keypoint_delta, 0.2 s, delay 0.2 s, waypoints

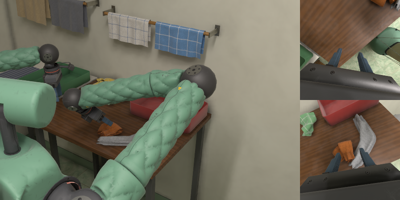R -182 798 1264, 49 74 47, 69 0 -73, 58. L -414 761 1408, 8 100 0, 0 0 -100, 50. Camera 903, 1 48 88, 100 -2 0

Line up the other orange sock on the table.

R491557487488474528505474546 L500500501500500499500501499
